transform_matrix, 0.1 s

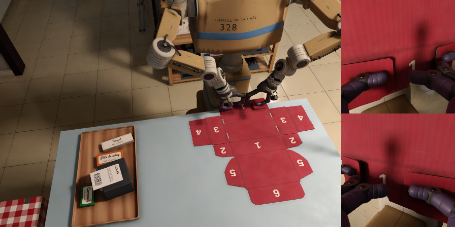R 313 -56 23, 0 47 -88, 0 -88 -47, 25, tips 0 -20 130, 0 21 132. L 312 23 23, 0 -47 -88, 0 -88 47, 26, tips 0 21 130, 0 -21 132. Base. Camera 1178 -392 1054, -65 2 -76, 11 99 -7
right matrix: 1.000 0.005 -0.002 0.313 0.005 -0.884 0.468 -0.056 0.001 -0.468 -0.884 0.023; gripper: 0.025; thumb: 0.000 -0.020 0.130; index: 0.000 0.021 0.132
left matrix: 1.000 0.005 0.004 0.312 0.006 -0.885 -0.466 0.023 0.001 0.466 -0.885 0.023; gripper: 0.026; thumb: 0.000 0.021 0.130; index: 0.000 -0.021 0.132
base: 0.000 0.000 0.000

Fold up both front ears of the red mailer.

right matrix: 1.000 0.006 0.002 0.313 0.005 -0.913 0.409 -0.065 0.004 -0.409 -0.913 0.043; gripper: 0.026; index: 0.000 0.022 0.132
left matrix: 1.000 0.006 0.002 0.313 0.006 -0.911 -0.413 0.032 -0.001 0.413 -0.911 0.043; gripper: 0.027; thumb: 0.000 0.020 0.130; index: 0.000 -0.022 0.131
